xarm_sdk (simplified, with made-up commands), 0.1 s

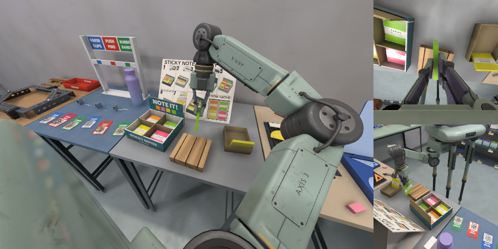R 605 260 159, -13 -3 -99, 45 -89 -3, 10. Base. Camera 225 50 444, 62 45 -64, 58 -81 0
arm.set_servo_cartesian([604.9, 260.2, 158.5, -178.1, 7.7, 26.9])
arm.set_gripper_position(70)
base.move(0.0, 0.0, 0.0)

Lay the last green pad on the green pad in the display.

arm.set_servo_cartesian([591.9, 307.4, 155.5, -173.6, 7.4, 51.0])
arm.set_gripper_position(52)
